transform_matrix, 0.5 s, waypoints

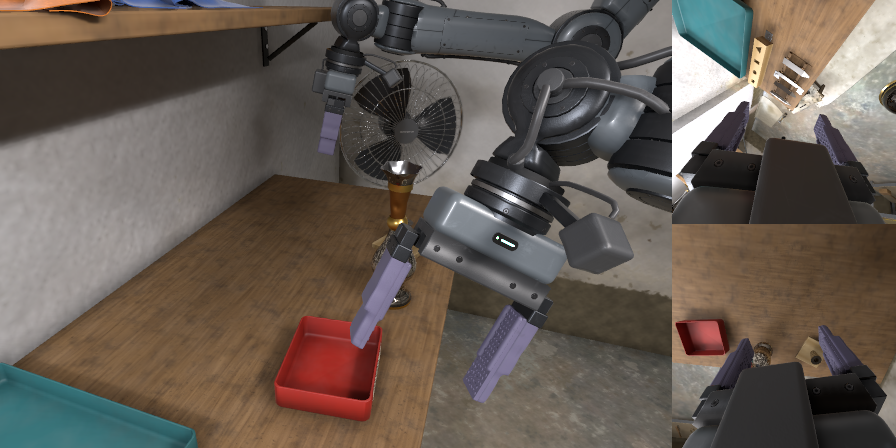R 617 -183 266, 19 4 -98, 19 -98 0, 94. L 413 308 244, 36 33 -87, -90 -11 -42, 94. Base. Camera 420 575 488, 21 -87 -45, -97 -24 1
right matrix: 0.963 0.186 0.195 0.617 0.182 -0.982 0.039 -0.183 0.198 -0.002 -0.980 0.266; gripper: 0.094
left matrix: 0.237 -0.901 0.365 0.413 -0.936 -0.111 0.333 0.308 -0.260 -0.420 -0.869 0.244; gripper: 0.094
base: 0.000 0.000 0.000

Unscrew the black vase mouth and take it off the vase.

right matrix: 0.866 0.348 0.359 0.620 0.319 -0.938 0.137 -0.228 0.385 -0.004 -0.923 0.206
left matrix: -0.548 -0.645 0.532 0.385 -0.671 0.719 0.180 0.222 -0.499 -0.259 -0.827 0.249
